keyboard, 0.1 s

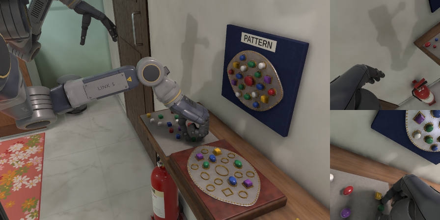R 69 409 597, 0 100 0, 100 0 -6, 9, tips 16 30 125, 15 64 125, 7 44 74, -10 40 66, -21 39 60. L -251 192 925, 0 100 0, -93 0 -37, 96, tips 15 12 123, 21 -106 124, 4 -106 125, -13 -107 122, -28 -104 102. Base. Camera 424, -2 47 88, 100 4 0

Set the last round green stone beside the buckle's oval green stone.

R> x7 thumb 1 1 0 index 1 -1 0
